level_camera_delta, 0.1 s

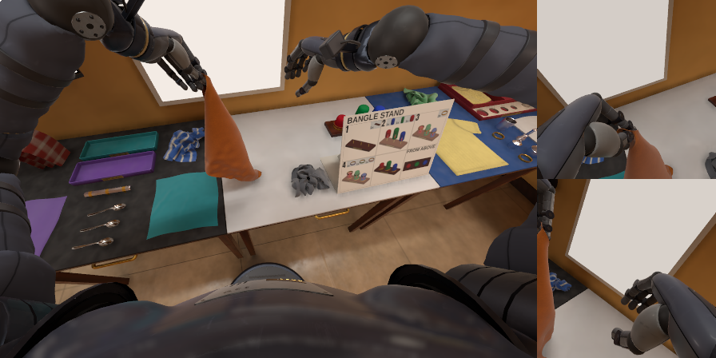R 66 252 441, -35 91 22, -41 -36 83, 37, tips 15 21 124, 21 73 125, 4 73 126, -13 73 122, -28 75 109. L -151 229 407, 42 90 12, 22 3 -97, 0, tips 15 -50 122, 23 -55 127, 5 -40 121, -12 -47 122, -28 -49 109. Base. Head -3 58. Camera 1429, 0 85 53, 100 0 0

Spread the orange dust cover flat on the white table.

R504505499495502509500t500499500i500500500m500500500r500500500l500500500 L500488500501499506500t505467478i496529486m501504497l500499500 B500500500
